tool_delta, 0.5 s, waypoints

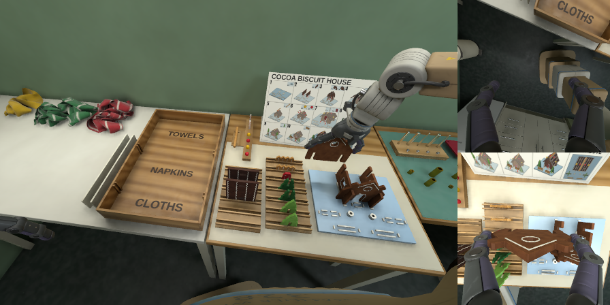R 341 489 439, 3 96 26, 99 1 -13, 126, tips 0 -79 144, 0 70 145. L -390 360 104, 0 100 0, 97 0 26, 121, tips 0 69 146, 0 -69 147. Base. Camera 673, 0 76 65, 100 0 0

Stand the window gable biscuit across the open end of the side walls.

R494619516499500500491t500508503i500491502 L500501499500500500499t500500500i500501499
